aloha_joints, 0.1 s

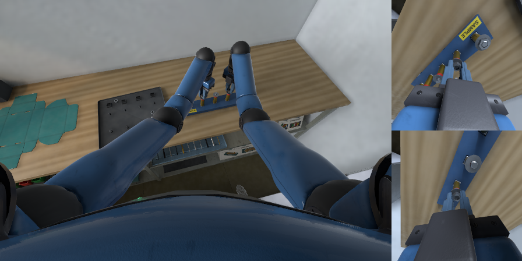R joints -2 47 57 0 -104 -137, 687 -195 112, 0 0 -100, 66 75 0, 18. L joints -25 52 47 0 -99 164, 651 -48 110, 0 0 -100, 66 75 0, 18. Torso joints 649. Base. Camera 95 -1 756, 47 -1 -88, -2 -100 0
[-0.434, 0.911, 0.819, -0.003, -1.728, 2.858, 0.20, -0.036, 0.820, 1.000, -0.005, -1.823, -2.389, 0.19, 0.649, 0.000, 0.000, 0.000]

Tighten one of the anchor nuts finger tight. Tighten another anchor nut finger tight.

[-0.434, 0.909, 0.823, -0.003, -1.729, 2.823, 0.00, -0.036, 0.822, 0.996, -0.004, -1.821, -2.354, 0.00, 0.649, 0.000, 0.000, 0.000]
